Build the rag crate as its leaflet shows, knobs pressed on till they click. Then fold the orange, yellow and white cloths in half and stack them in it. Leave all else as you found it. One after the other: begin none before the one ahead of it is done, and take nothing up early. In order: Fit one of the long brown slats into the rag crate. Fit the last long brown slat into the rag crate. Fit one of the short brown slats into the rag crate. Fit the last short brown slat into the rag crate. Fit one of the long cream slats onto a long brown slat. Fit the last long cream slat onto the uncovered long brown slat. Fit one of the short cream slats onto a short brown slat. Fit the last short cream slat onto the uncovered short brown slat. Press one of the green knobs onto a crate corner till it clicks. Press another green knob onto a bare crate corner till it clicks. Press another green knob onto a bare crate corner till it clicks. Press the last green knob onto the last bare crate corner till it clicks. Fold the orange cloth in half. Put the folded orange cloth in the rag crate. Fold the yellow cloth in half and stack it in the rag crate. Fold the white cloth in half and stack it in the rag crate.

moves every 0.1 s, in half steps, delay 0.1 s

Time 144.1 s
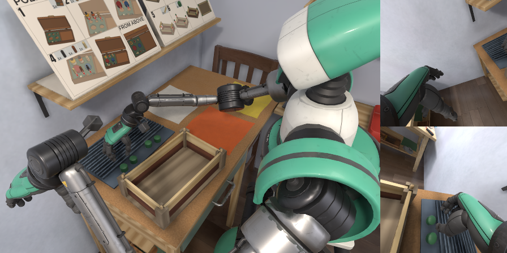C540 R434673414500600501410500457054t514513627i522583628m504579627r488553612l475560606e535636450 L428619328500600500595500468096t515512623i521394624m504394625r487393622l472396602e495630282

Rt501475497m502528498r502488457l505478458
Ri501510497r501497471l501493468
Rl499502485
Rr500500495l500500495
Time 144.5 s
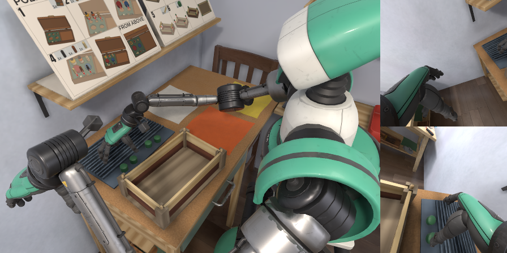C540 R434673414500600501410500457096t515488623i524605624m506606625r490540568l479539564e535636450 L428619328500600500595500468096t515512623i521394624m504394625r487393622l472396602e495630282

Rt500502501i500494501m500498500l500500495
R500502500t500508501i500488501m500492500
R500504500t500511501i500485501m500488500
R500506500t500513501i500488500m500488500
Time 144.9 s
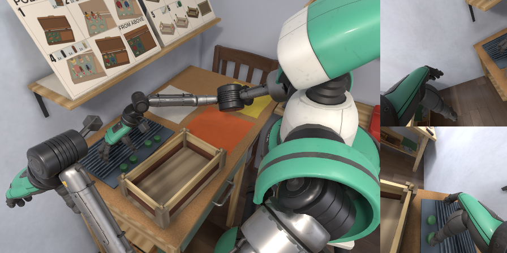C540 R434673414500600501410500457088t515494624i524594625m506599625r490540566l478539559e535636450 L428619328500600500595500468096t515512623i521394624m504394625r487393622l472396602e495630282

R502508500i500488500m500488500
R502508500i500488500m500488500
R502508500t499503498i500488500m500488500
R500508500t499508499i500495500m500488500
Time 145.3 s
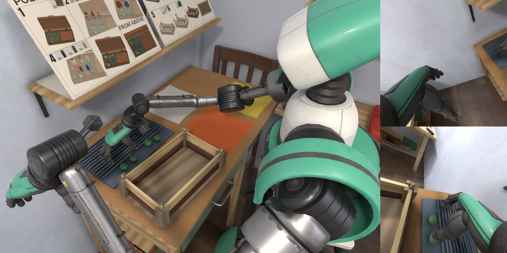C540 R434675414500600501410500457062t515504625i524578625m506584625r490540566l478539559e535637450 L428619328500600500595500468096t515512623i521394624m504394625r487393622l472396602e495630282

R500510500498498500500t500510500i500496500m500495500
R500510500t500511500m500495500
R500508500t500502500i500497500
R500508498t501511499i499493499m500492498r500500498l501500499
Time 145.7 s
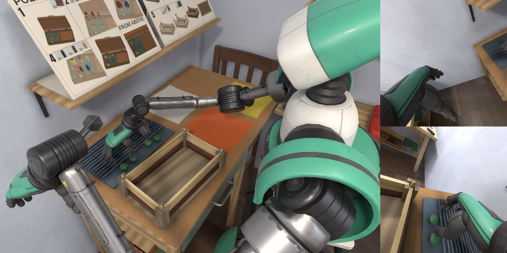C540 R434677414500600500410500456046t515515625i524574625m506576625r490540566l478539559e535637449 L428619328500600500595500468096t515512623i521394624m504394625r487393622l472396602e495630282

R502508498t500503500i500501500m500499500r499500500l501500500
R502510500t500506500i500499500m500497500r499500500
R502508500t500499500i501504500m500503501r500500501l500500501
R500510500
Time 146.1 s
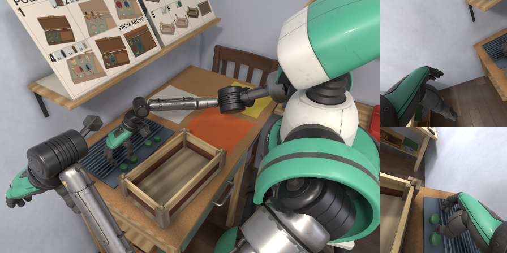C540 R434679414500600500410500457038t515520624i524573625m506573625r490540566l479539559e536638449 L428619328500600500595500468096t515512623i521394624m504394625r487393622l472396602e495630282

R500508498500500502500t500499500
R500510500
R502508500
R500506500
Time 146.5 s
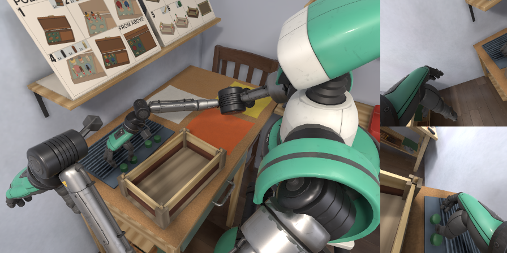C540 R434681413499600500410499457041t515519624i524575625m506575625r490540566l479539560e536639449 L428619328500600500595500468096t515512623i521394624m504394625r487393622l472396602e495630282

R500504500
R500502500
hold
hold
R500504500t500502500i500498500m500498500
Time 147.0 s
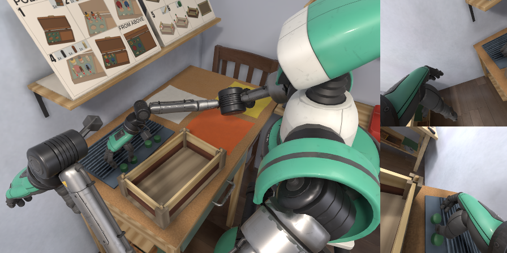C540 R434682413499600500410499457041t515519624i524575625m506575625r490540566l479539560e536639449 L428619328500600500595500468096t515512623i521394624m504394625r487393622l472396602e495630282

R502508500t500505499i499499500
R502512500t501513498i499495500m500494499r500500498l500501498
R502514500t500502500i500499500m500499500r500500499l501500500
R500516500t500508499i500495500m500495499r500500498l500500499
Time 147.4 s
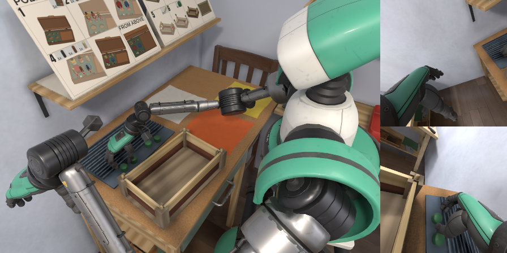C540 R434684414499600500410499457030t516527623i523572625m506571625r490540565l479539559e537639448 L428619328500600500595500468096t515512623i521394624m504394625r487393622l472396602e495630282

R500516500t499494501i500501500m500502500r500500501l500500501
R502514500
R502514500t500493501
R502510500
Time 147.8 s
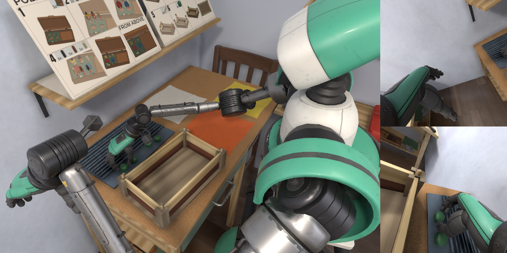C540 R434687414499600500410499457034t515523624i523572625m506572625r490540566l478539559e537640448 L428619328500600500595500468096t515512623i521394624m504394625r487393622l472396602e495630282

hold
R500502500m500501501
hold
hold
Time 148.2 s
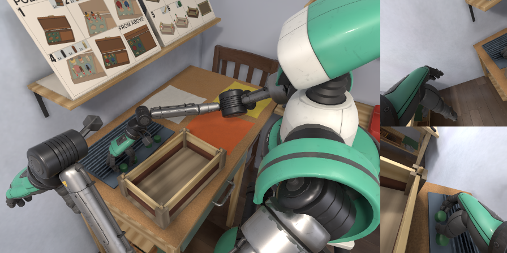C540 R434688414499600500410499457036t515521624i523572625m506572625r490540566l478539560e537640448 L428619328500600500595500468096t515512623i521394624m504394625r487393622l472396602e495630282

R500500500
Rt500503500i500498500m500498500
Rt500505500i500496500m500495500
hold
Rt500504500i500496500m500495500
Rt500504500i500496500m500495500
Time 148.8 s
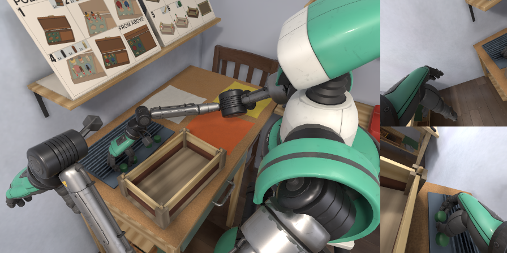C540 R434688414499600500410499457027t515526624i523568625m506567625r490540566l478539560e537641448 L428619328500600500595500468096t515512623i521394624m504394625r487393622l472396602e495630282

Rt500504500i500496500m500495500
Rt500506499i500498500m500497499
Rt502522493i499491497m500491495r500500498l501500498
Rt504535485i498485494m499485492r500500497
Rt504538482i498482493m499482491l501500497
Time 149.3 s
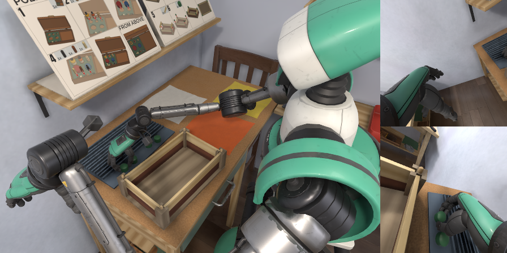C540 R434688414499600500410499457022t516528624i524566625m506564625r490540565l479539559e537640448 L428619328500600500595500468096t515512623i521394624m504394625r487393622l472396602e495630282

Rt504538483i497481494m499482492r500500497
Rt504536483i497480493r500500497l501500498
Rl500500498
Rm500482492r500500497l500500498
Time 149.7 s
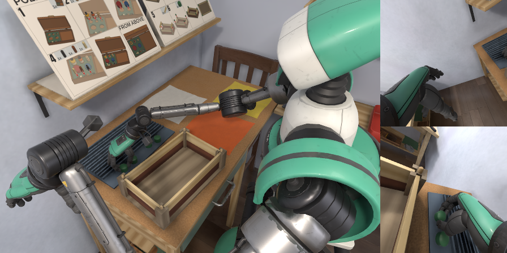C540 R434688414499600500410499457020t516530624i524567625m505564625r490540561l479539555e537640448 L428619328500600500595500468096t515512623i521394624m504394625r487393622l472396602e495630282

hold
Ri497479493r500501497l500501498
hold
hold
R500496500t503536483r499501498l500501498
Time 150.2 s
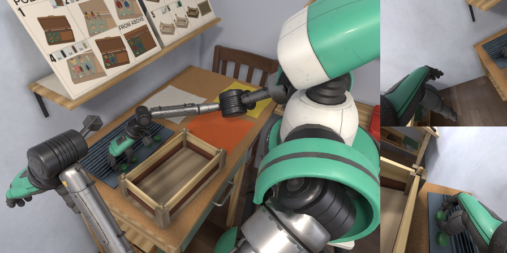C540 R434688414499600500410499457020t516530624i524567625m506564625r490541558l479540553e537640448 L428619328500600500595500468096t515512623i521394624m504394625r487393622l472396602e495630282

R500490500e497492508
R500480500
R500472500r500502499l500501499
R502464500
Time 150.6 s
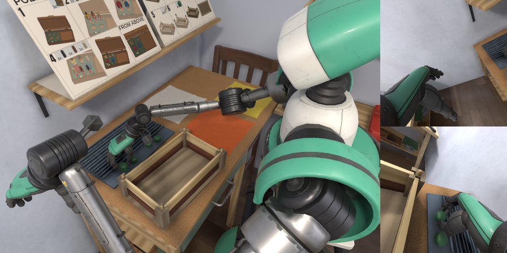C540 R434685413499600500410499457020t516530624i524566625m506564625r490542556l478542551e537639449 L428619328500600500595500468096t515512623i521394624m504394625r487393622l472396602e495630282

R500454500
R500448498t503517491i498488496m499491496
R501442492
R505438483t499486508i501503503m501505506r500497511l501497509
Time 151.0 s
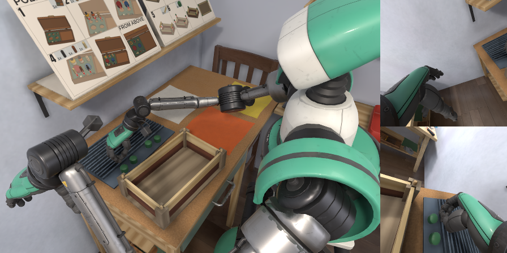C540 R435675413499600500410499457000t516552617i522557623m504549619r490543556l478542551e536637451 L428619328500600500595500468096t515512623i521394624m504394625r487393622l472396602e495630282

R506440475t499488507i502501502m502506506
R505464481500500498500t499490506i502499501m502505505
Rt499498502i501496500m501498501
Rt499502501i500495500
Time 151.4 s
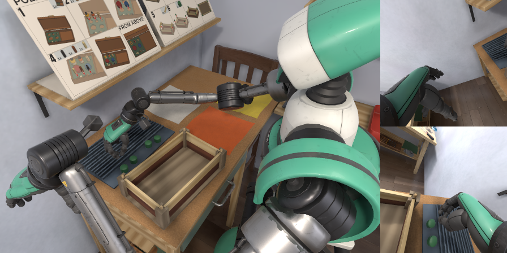C540 R436667409500600500410500457000t515541624i524556625m506553625r490540566l479539559e534635451 L428619328500600500595500468096t515512623i521394624m504394625r487393622l472396602e495630282

Rt500496500i500501500m500504500
R500502502t500489500i500508500m500511500
R500506502500498500500t500484500i500514500m500516500
R500512502t500482500i500516500m500517500
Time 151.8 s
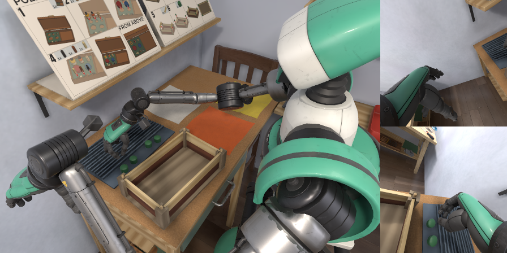C540 R435667410500600500410500456015t515532624i524562625m506562625r490540566l479539560e534635451 L428619328500600500595500468096t515512623i521394624m504394625r487393622l472396602e495630282

R499516504500498500500
R501520506500496500500
R501520506t500498500i500502500
R499522506500496500500
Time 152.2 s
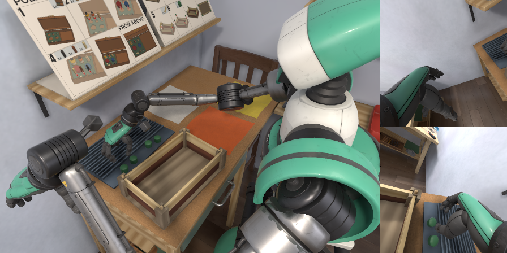C540 R435671411500600500411500454038t515520624i524573625m506574625r490540566l479539560e535636450 L428619328500600500595500468096t515512623i521394624m504394625r487393622l472396602e495630282

R499522506500496502500
R499522506500496502500
R501522506500496500500
R499520504
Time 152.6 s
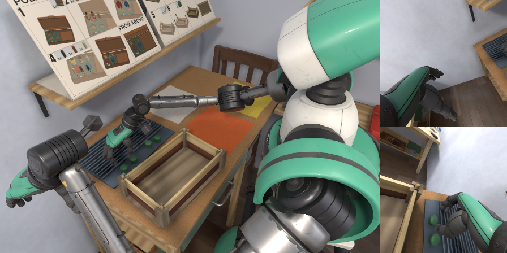C540 R435676412500600500412500452039t515520624i524573625m506574625r490540566l479539560e535637450 L428619328500600500595500468096t515512623i521394624m504394625r487393622l472396602e495630282

R499520504500498500500
R499522504
R500522502
R500522500
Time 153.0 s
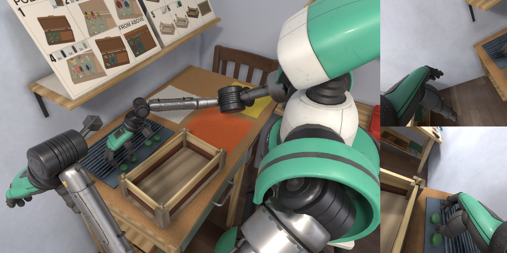C540 R435680413500600500413500451039t515520624i524573625m506574625r490540566l479539560e536638449 L428619328500600500595500468096t515512623i521394624m504394625r487393622l472396602e495630282

R502522500
R502522500
R500522500
R500520500
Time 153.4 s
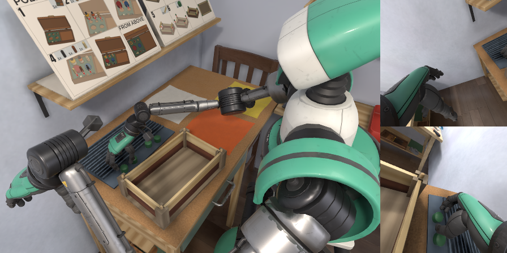C540 R435685413500600500413500451039t515520624i524573625m506574625r490540566l479539560e536639448 L428619328500600500595500468096t515512623i521394624m504394625r487393622l472396602e495630282

R500518500
R500514500
R500512500
R502510500
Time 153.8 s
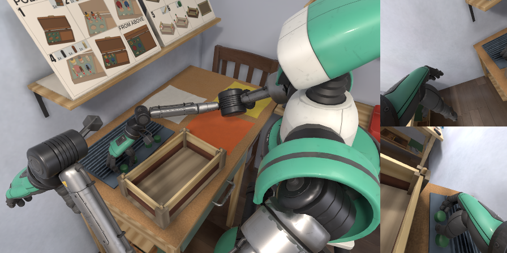C540 R435688413500600500413500451039t515520624i524573625m506574625r490540566l479539560e536640447 L428619328500600500595500468096t515512623i521394624m504394625r487393622l472396602e495630282

hold
R500502500
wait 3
Rt500506500i500495500m500495500
hold
